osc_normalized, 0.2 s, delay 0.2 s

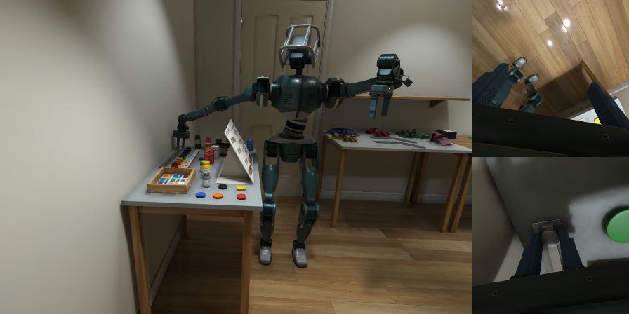R -120 -781 802, 1 -12 -99, -3 99 -12, 24. L 533 270 1160, 0 1 -100, 71 -71 0, 110. Base. Camera 1679 -251 1299, -95 -7 -29, -7 100 2

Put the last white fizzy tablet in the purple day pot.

[0.215, 0.115, 0.096, 0.031, -0.002, 0.000, 0.64, 0.000, 0.000, 0.000, 0.000, 0.000, 0.000, -1.00, 0.000, 0.000, 0.000]
